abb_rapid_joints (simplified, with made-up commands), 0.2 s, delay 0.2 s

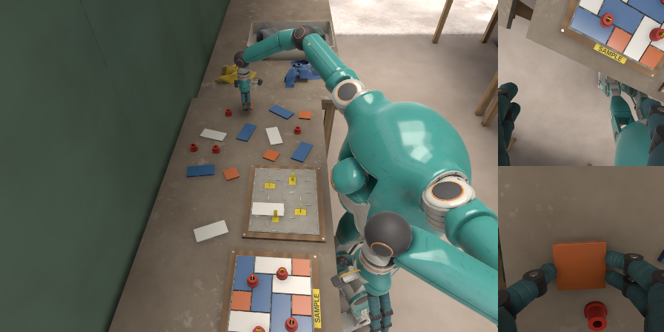R joints 68 108 -99 70 125 -62 -110, 272 -721 41, -2 1 -100, 25 97 0, 50, tips 0 -34 145, 12 33 147, -12 33 146. L joints 84 101 -43 121 -62 105 -43, 322 345 285, 0 0 -100, 0 -100 0, 126, tips 0 75 145, 12 -74 147, -12 -74 147. Torso joints 474. Base. Camera 598 570 995, -16 -67 -72, -96 29 -5
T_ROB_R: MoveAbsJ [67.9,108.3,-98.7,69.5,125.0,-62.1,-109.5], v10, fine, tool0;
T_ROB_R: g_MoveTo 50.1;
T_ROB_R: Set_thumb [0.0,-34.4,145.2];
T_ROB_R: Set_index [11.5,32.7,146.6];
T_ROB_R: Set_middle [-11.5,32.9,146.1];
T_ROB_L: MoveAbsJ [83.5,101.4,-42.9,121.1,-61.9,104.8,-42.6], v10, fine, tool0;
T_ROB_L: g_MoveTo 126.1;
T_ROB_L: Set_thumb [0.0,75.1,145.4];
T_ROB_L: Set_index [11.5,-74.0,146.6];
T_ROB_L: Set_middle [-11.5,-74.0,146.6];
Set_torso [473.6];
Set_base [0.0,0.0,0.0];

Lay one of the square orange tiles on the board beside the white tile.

T_ROB_R: MoveAbsJ [72.3,116.6,-90.7,88.7,114.3,-67.1,-105.0], v400, fine, tool0;
T_ROB_R: g_MoveTo 35.1;
T_ROB_R: Set_thumb [0.0,-25.1,143.7];
T_ROB_R: Set_index [11.5,24.9,145.5];
T_ROB_R: Set_middle [-11.5,26.2,145.2];
T_ROB_L: MoveAbsJ [83.5,101.4,-43.0,121.0,-61.9,104.8,-42.6], v10, fine, tool0;
Set_base [-0.2,-0.1,0.0];
